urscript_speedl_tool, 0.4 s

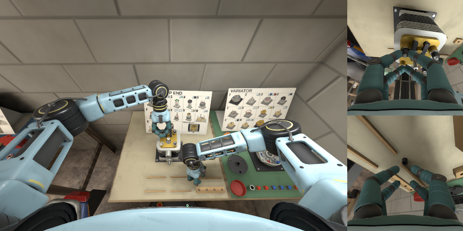R 129 678 126, 28 94 -20, 58 0 82, 21, tips 18 -19 131, 19 19 131, -19 18 131, -19 -19 131. L -56 504 286, 2 94 -35, 99 2 11, 7, tips 18 12 131, 19 -12 131, -19 -6 128, -19 5 128. Base. Head 0 52. Camera 1526, 0 79 62, 100 0 0

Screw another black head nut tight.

speedl(in_tool([-0.001, 0.001, 0.001, 0.00, 0.00, 0.00]), a=5) # right
rq_move(207) # right
set_thumb([0.000, 0.000, 0.000]) # right
set_index([0.000, 0.000, 0.000]) # right
set_middle([0.000, 0.000, 0.000]) # right
set_ring([0.000, 0.000, 0.000]) # right
speedl(in_tool([0.000, 0.008, -0.001, -0.15, -0.01, -0.38]), a=5) # left
rq_move(235) # left
set_thumb([0.000, 0.038, 0.013]) # left
set_index([0.000, -0.051, 0.022]) # left
set_middle([0.000, -0.034, 0.016]) # left
set_ring([0.000, 0.035, 0.016]) # left
set_base([0.000, 0.000, 0.000])
set_head([0.00, 0.00])
